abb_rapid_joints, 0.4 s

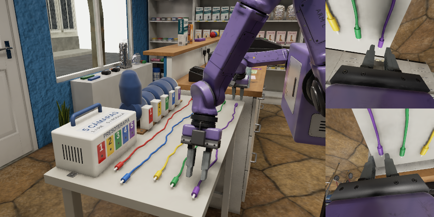R joints 88 113 86 136 30 116 -100, 296 -493 57, -3 -34 -94, 100 -9 0, 28. L joints 160 1 5 135 -36 -38 140, 368 296 56, 3 34 -94, -100 8 0, 28. Torso joints 668. Base. Camera 276 877 428, 29 -90 -32, -95 -30 0
T_ROB_R: MoveAbsJ [87.7,113.2,85.7,136.0,29.9,115.6,-100.4], vmax, fine, tool0;
T_ROB_R: g_MoveTo 27.8;
T_ROB_L: MoveAbsJ [159.6,1.3,4.6,135.4,-36.5,-37.9,140.1], vmax, fine, tool0;
T_ROB_L: g_MoveTo 27.9;
Set_torso [668.1];
Set_base [0.0,0.0,0.0];

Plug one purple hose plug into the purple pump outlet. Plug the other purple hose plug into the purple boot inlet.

T_ROB_R: MoveAbsJ [87.5,111.5,80.1,134.3,29.0,109.7,-95.9], vmax, fine, tool0;
T_ROB_L: MoveAbsJ [153.7,-2.4,3.1,134.7,-39.7,-30.9,141.7], vmax, fine, tool0;
Set_base [-0.1,0.0,0.0];
